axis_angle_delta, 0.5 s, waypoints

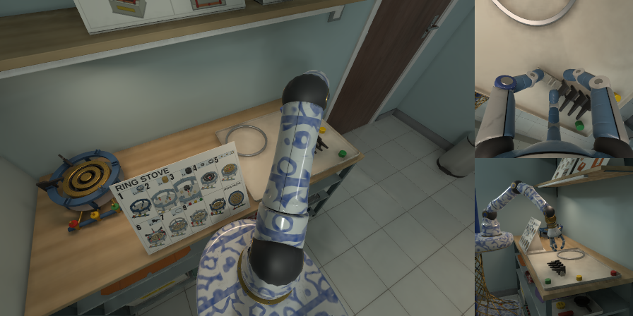R 478 -407 925, 22 4 -97, 7 -100 -3, 37, tips 0 -27 147, 23 13 146, -23 13 147. Base. Camera 7 117 1600, 55 -28 -79, -46 -89 0

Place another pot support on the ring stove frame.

position: -3.4 -6.3 -1.6; rotation: -0.20 0.20 -0.96 5.7; gripper: 3.7; thumb: 0.0 0.0 0.0; index: 0.0 0.0 0.0; middle: 0.1 0.0 0.0
base: 0.0 0.0 0.0
